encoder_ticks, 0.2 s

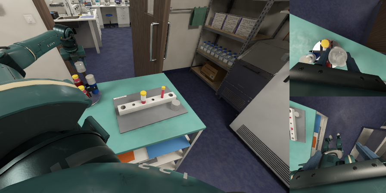R joints 162 34 -115 91 -32 110 -126, 310 -168 555, 0 0 -100, 0 -100 0, 110. L joints 92 98 -88 66 -104 77 -143, 297 780 214, 13 32 -94, 93 -37 1, 49. Torso joints 477. Base. Head 42 43. Camera 91 56 550, 54 49 -68, 67 -74 0
3894,2431,741,3079,1685,3300,616,110,3098,3164,1044,2802,869,2927,426,49,477,0,0,2048,2527,2537

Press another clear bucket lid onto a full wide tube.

3894,2431,741,3079,1685,3300,616,110,3084,3170,1040,2723,887,2892,362,38,477,0,0,2048,2525,2537
